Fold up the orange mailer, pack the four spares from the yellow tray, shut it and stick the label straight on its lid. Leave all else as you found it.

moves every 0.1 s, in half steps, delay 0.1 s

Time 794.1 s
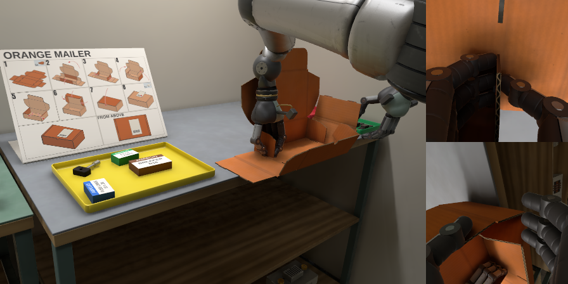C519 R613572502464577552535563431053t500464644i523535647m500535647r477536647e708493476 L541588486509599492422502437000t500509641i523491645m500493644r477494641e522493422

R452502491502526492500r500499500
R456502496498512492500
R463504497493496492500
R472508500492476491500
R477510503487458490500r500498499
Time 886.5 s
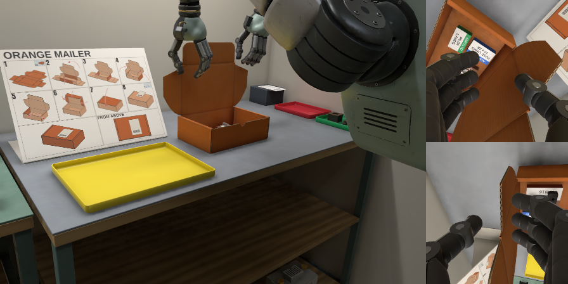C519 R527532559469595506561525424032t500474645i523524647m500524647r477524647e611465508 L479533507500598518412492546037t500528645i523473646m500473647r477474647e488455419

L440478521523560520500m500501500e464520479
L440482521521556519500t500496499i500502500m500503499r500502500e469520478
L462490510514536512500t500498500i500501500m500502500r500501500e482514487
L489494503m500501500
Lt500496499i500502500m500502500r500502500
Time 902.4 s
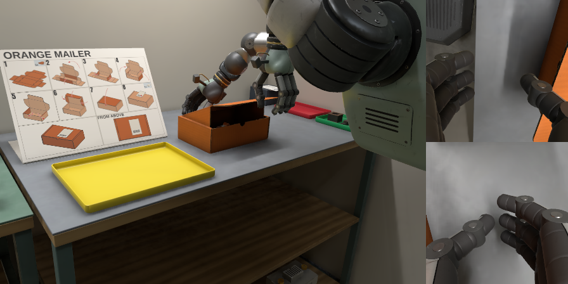C519 R483581544438579502454462580004t500488645i523510646m500510647r477510647e595515510 L541553483500600500435500576051t500535645i523467647m500467647r477467647e498454427

hold
hold
L496516507506500506500
L492532514512500511500
L488532516514500512500
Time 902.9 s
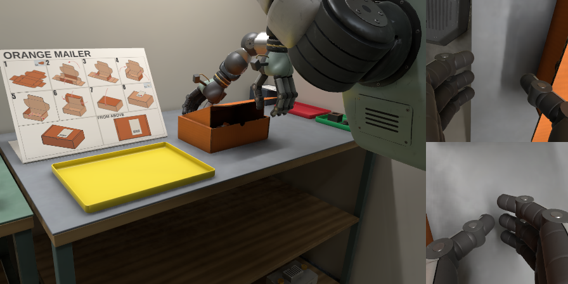C519 R483581545438579502454462580004t500488645i523510646m500510647r477510647e595515510 L539558485495600505435493575051t500535645i523467647m500467647r477467647e498455429

L484524521516500512500
L478522526518500513500t500501500
R502498492500500500500 L469524533517500514500t500505500
Rt500497501 L464526542517500514500t500509501
Rt500496501 L463528543515500513500t500510501e511514520
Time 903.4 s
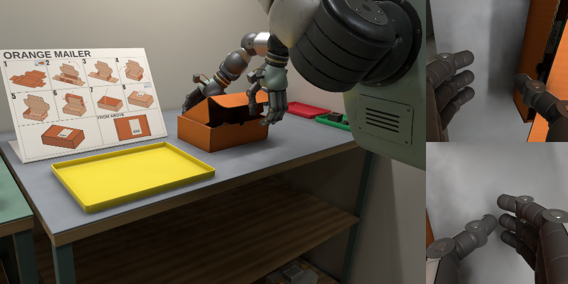C519 R483581545438579502454462580001t500491644i523510646m500510647r477510647e594514510 L533564492483597519437474573045t500529644i523467647m500467647r477467647e501457433

L464528542515500513500t500510501
Rt500496501 L467528537515500511500t500509500
L481516521509500505500
Rt500497500 L496504502502500501500
L524498470493500496500
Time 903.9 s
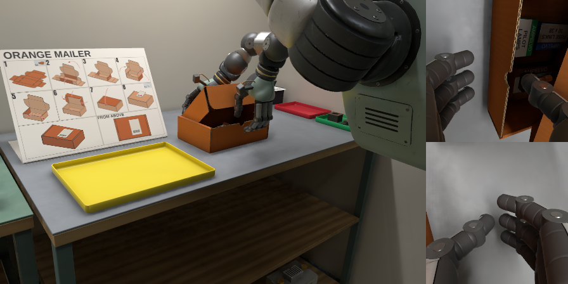C519 R483581545438579502454462580004t500488645i523510646m500510647r477510647e595514510 L527569500476593528439463570053t500538645i523467647m500467647r477467647e502460437

L547494442489500491500
L551480439492500493500t500501500e504482489
L540462451498500499500t500499501e512468484
L518430476513500510500t500497501e524452475
L500404500525500521500t500496500e533440466
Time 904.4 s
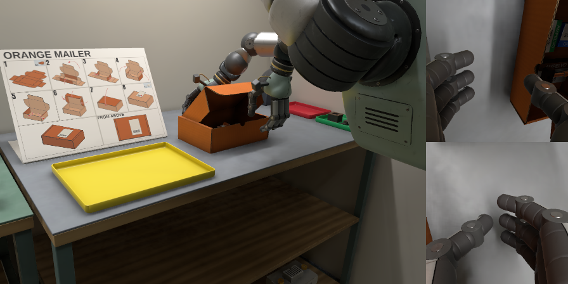C519 R483581544438579502454462580006t500486645i523510646m500510647r477510647e595514510 L537561488476593528439464570054t500539645i523467647m500467647r477467647e505452432

Rt500501500 L483404522529500526500t500496500e537448468
L468414539529500526500e533460475
L456424553530500524500e528472484
Rt500501500 L454436556528500523500
Rt500501500 L470462536519500515500
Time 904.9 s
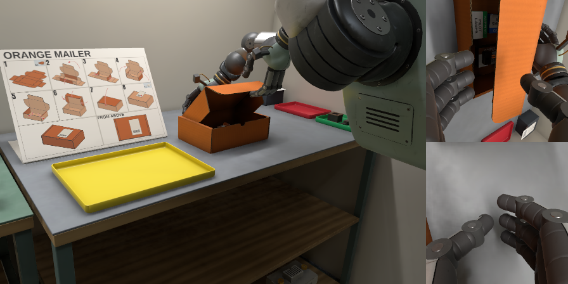C519 R483581544438579502454462580005t500487645i523510646m500510647r477510647e595515510 L526537501455573551452432555051t500535645i523467647m500467647r477467647e514442426

L490488510
hold
L502498497
hold
hold
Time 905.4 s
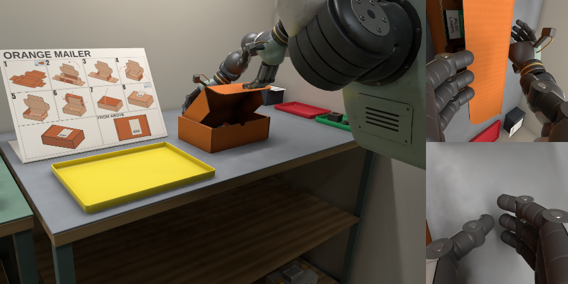C519 R483581544438579502454462580004t500488645i523510646m500510647r477510647e595515510 L525536501455572552453431554050t500535645i523467647m500467647r477467647e514441426

L485510519502500504500
L470522536506498506500
L478536526
L492548509
L498554503
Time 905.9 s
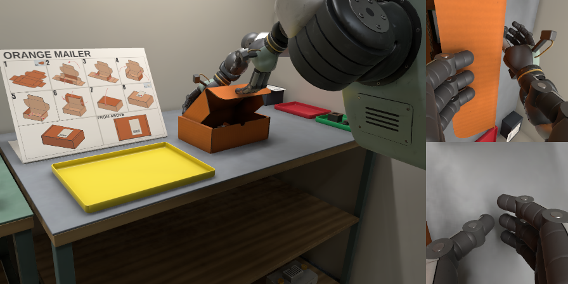C519 R483581545438579502454462580004t500488645i523510646m500510647r477510647e595515510 L521544507452570554454428552050t500535645i523467647m500467647r477468647e514447432

L495554504r500499500e504532533
L490554510e503534532
L488552514500500500500e496536530
L494548506495500497500e490532522
L502540497491500492500e484526512
